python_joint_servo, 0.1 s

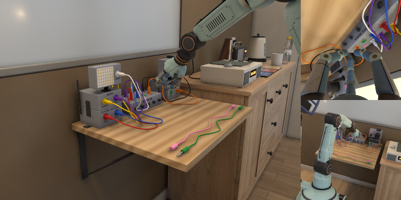R joints 9 5 105 -11 17 -4, 604 -104 112, 62 -17 -76, 78 16 60, 19, tips 0 -17 147, 15 9 147, -15 8 147. Torso joints 21. Base. Camera 17 776 348, 58 -77 -28, -80 -60 0
arm.servo_j([0.149, 0.087, 1.829, -0.186, 0.290, -0.074])
arm.gripper.move(0.019)
arm.move_thumb(0.000, -0.017, 0.147)
arm.move_index(0.015, 0.009, 0.147)
arm.move_middle(-0.015, 0.008, 0.147)
torso.move(0.021)
base.move(0.000, 0.000, 0.000)

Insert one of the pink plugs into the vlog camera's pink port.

arm.servo_j([0.154, 0.013, 1.908, -0.355, 0.396, -0.238])
arm.gripper.move(0.018)
arm.move_thumb(0.000, -0.018, 0.147)
arm.move_index(0.015, 0.009, 0.146)
arm.move_middle(-0.015, 0.008, 0.146)
